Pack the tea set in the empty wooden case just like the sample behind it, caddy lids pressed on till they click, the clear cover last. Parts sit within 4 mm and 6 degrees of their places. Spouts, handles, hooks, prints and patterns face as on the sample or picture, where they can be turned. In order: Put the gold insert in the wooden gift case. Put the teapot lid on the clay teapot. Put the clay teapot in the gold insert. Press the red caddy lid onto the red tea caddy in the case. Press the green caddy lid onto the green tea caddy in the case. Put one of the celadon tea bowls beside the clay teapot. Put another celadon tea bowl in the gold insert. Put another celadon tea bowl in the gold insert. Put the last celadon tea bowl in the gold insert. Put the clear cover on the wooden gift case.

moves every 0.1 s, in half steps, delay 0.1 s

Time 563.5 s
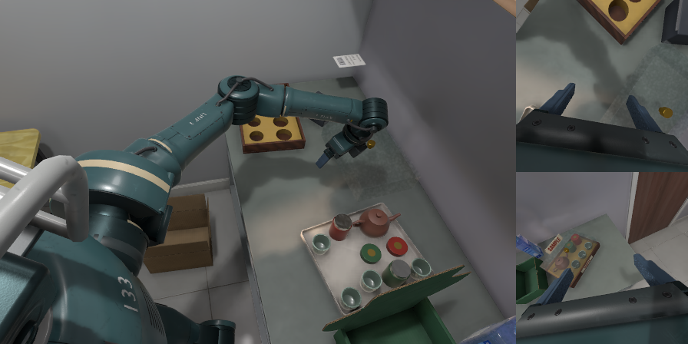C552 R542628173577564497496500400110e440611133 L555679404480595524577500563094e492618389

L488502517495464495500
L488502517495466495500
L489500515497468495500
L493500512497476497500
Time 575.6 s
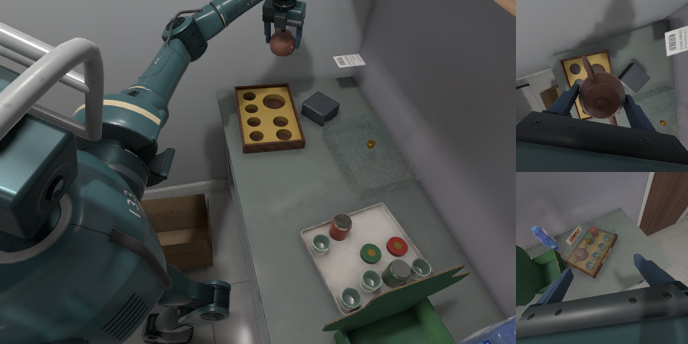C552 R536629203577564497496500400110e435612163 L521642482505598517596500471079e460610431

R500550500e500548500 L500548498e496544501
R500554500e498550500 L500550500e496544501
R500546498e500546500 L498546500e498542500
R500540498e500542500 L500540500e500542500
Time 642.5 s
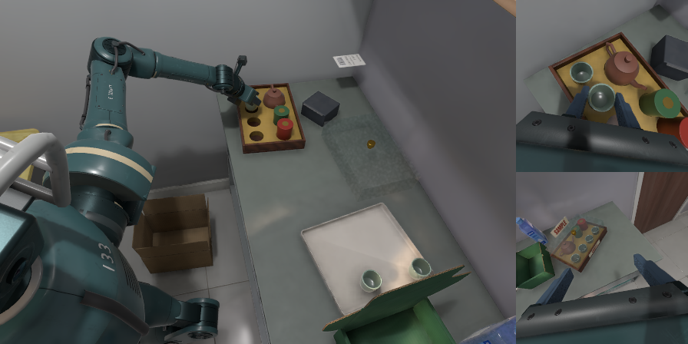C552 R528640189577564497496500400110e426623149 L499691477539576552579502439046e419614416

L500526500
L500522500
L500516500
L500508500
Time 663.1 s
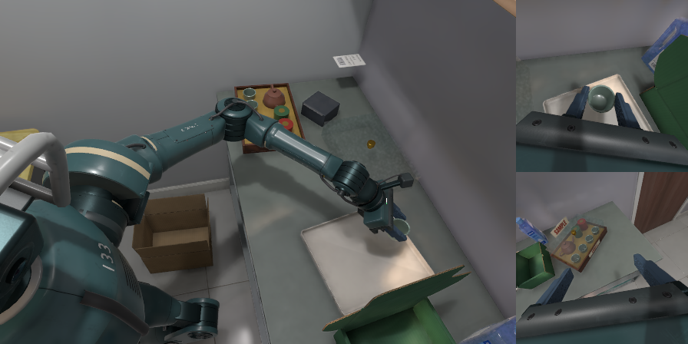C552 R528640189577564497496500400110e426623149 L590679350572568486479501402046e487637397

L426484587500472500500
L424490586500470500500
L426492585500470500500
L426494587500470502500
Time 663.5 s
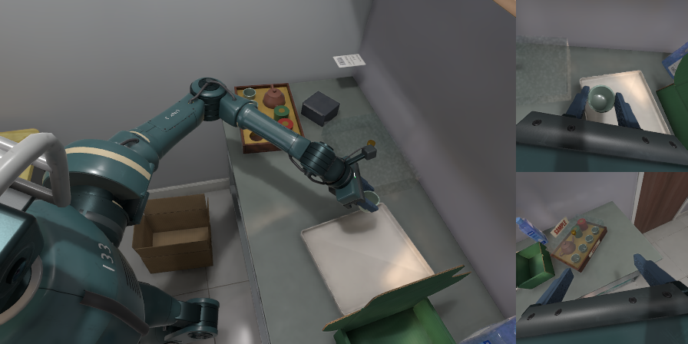C552 R528640189577564497496500400110e426623149 L574675368573568500500500400046e472633409

L426498587500470502500
L424500588500470500500
L424500586500472500500
L424500586500472502500
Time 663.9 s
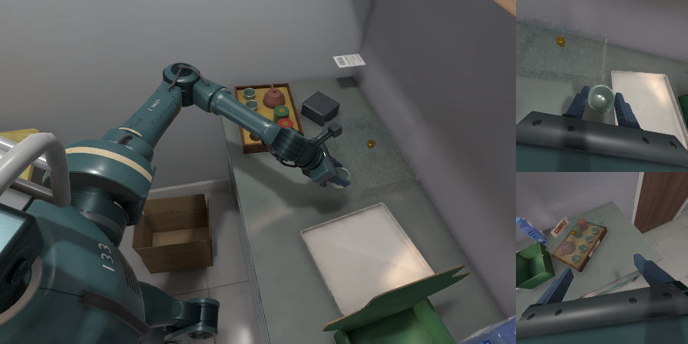C552 R528640189577564497496500400110e426623149 L558674386572568516521501402046e455628416

L424502586500470502500
L424504586500470500500
L424504586500470500500
L424508586500470500500e432472498
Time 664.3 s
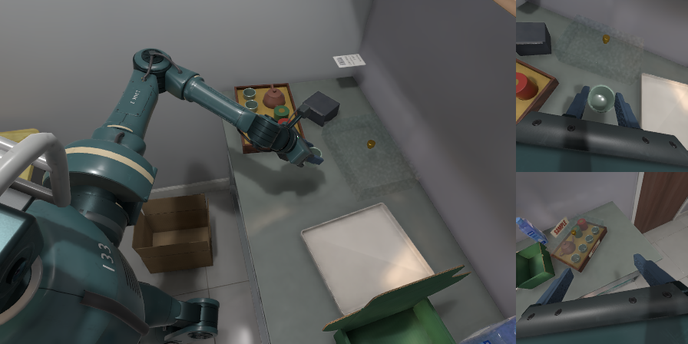C552 R528640189577564497496500400110e426623149 L542674404567568531542501409046e439621418

L425510583500472500500e435476495
L425510583500472500500
L421512584500470500500
L423518582500470502500
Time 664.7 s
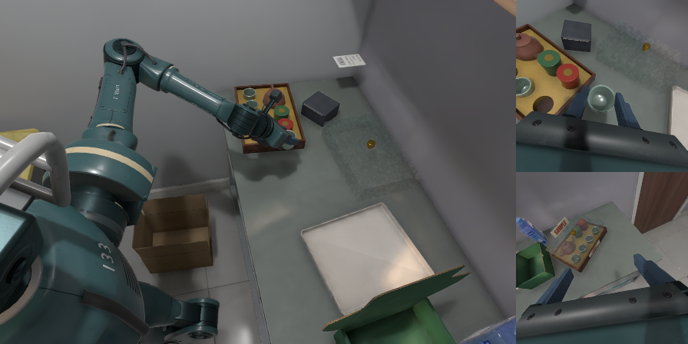C552 R528640189577564497496500400110e426623149 L525676422559568544560500420046e425615417

L425520582500472502500
L430522576500474500500
L444526559500480500500
L462528540500486500500
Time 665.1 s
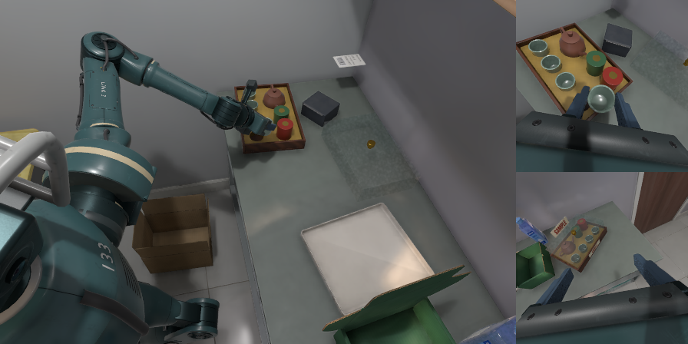C552 R528640189577564497496500400110e426623149 L509680439548568555575501434046e415610415

L482524521
L496516507
L500510500
L500506500
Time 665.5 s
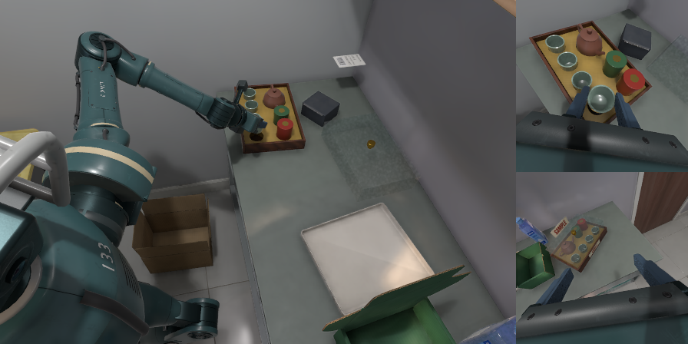C552 R528640189577564497496500400110e426623149 L504684444545568558579501439046e414610415

L500504500
hold
hold
hold
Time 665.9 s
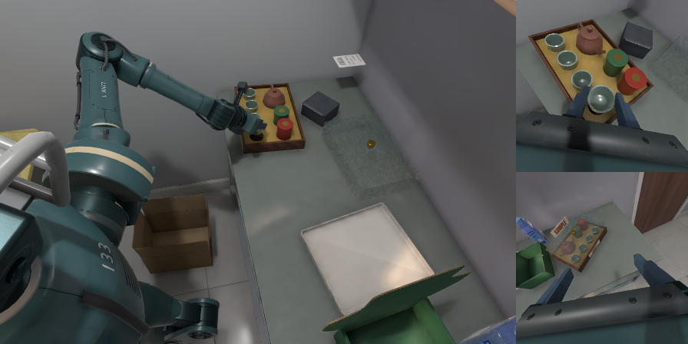C552 R528640189577564497496500400110e426623149 L504686444545568558579501439046e415611415

L501512498500498502500
L501524498
L502530500
L500530500
L500528500
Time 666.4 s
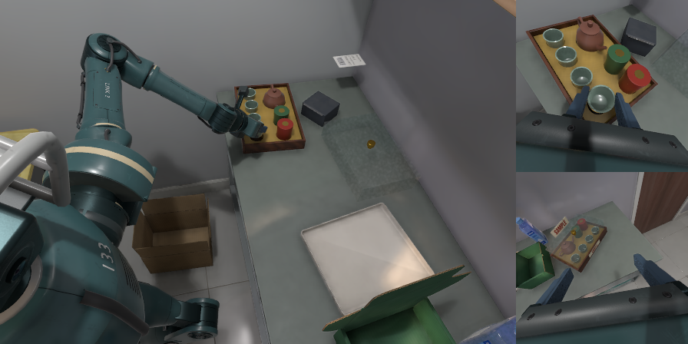C552 R528640189577564497496500400110e426623149 L504690444544568559579502439046e417612416

L500526500
L502522500
L500516500
L500508500
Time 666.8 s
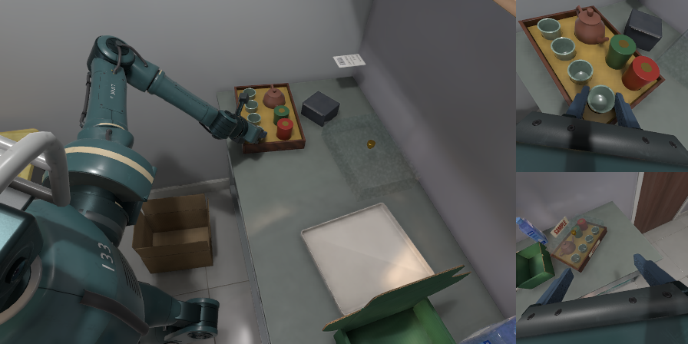C552 R528640189577564497496500400110e426623149 L504695444544568559579502439046e420614417

hold
hold
L500502500500500500510
L500502500500500500509
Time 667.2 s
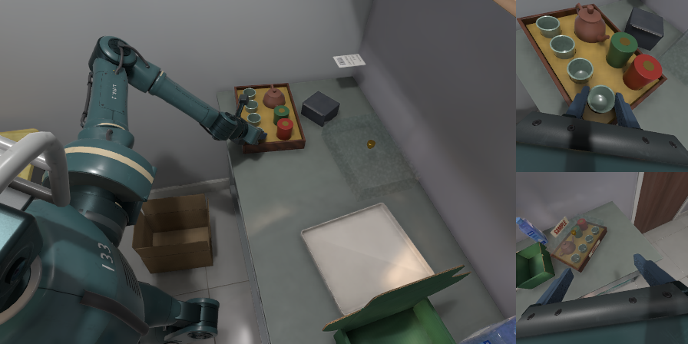C552 R528640189577564497496500400110e426623149 L504696444544568559579502439046e421614417

hold
hold
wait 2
L500484500
L500466500
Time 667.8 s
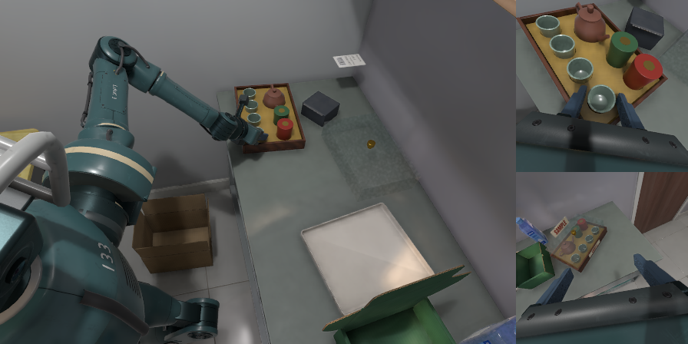C552 R528640189577564497496500400110e426623149 L504696444544568559579502439055e421614417

L508448498
L521436495500502500495
L551432488502508500500
L578436482503512497495
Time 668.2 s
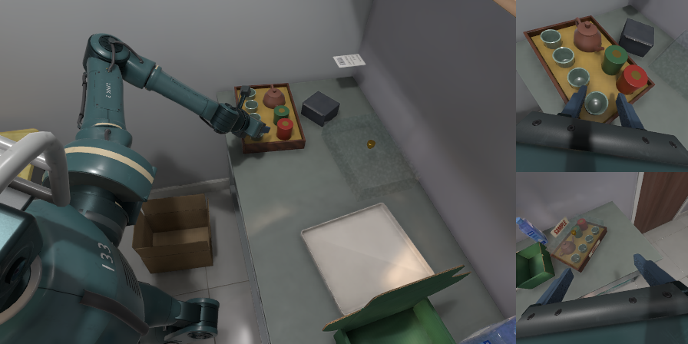C552 R528640189577564497496500400110e426623149 L506686444544568559579501439050e418612416

L599448476503514497500
L607462475501516498495
L613472473501516498500
L613478473503516497500
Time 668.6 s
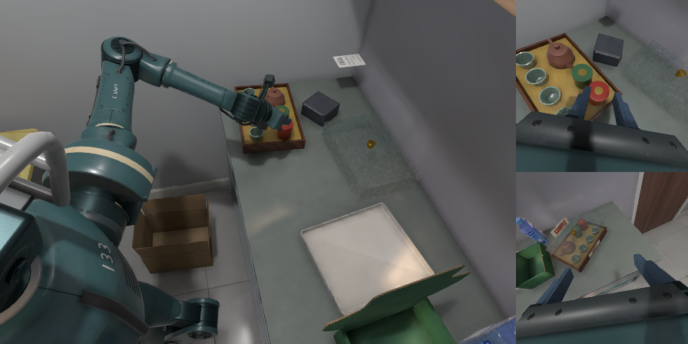C552 R528640189577564497496500400110e426623149 L525675439551566555573502431040e427616418

L613486473503516495500
L613490473503516495500
L616496470503518495500
L614500471503518495500
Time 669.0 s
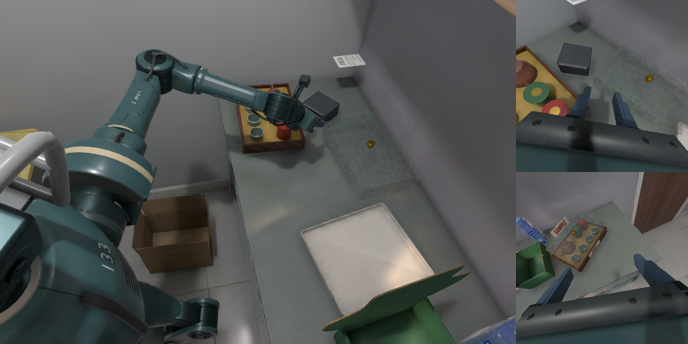C552 R528640189577564497496500400110e426623149 L550672434558564550564501423040e445623418

L613506473503516495500
L613510473503516495500e591526468
L607516473503516497500e585524461
L593518478503514495500e573524460
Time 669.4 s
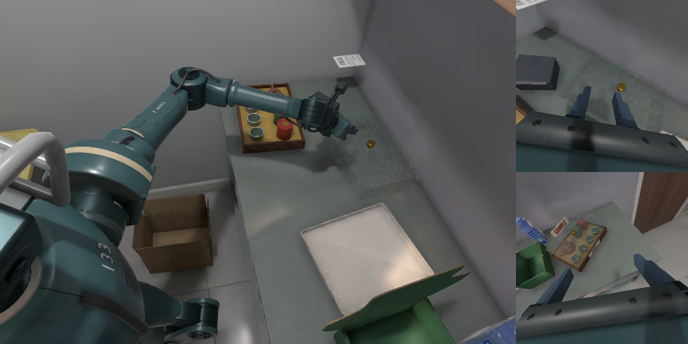C552 R528640189577564497496500400110e426623149 L574674428565562543554501416040e464631412

L562526485501510498500e552518469
L535522492
L516512496
L506506499500502498500
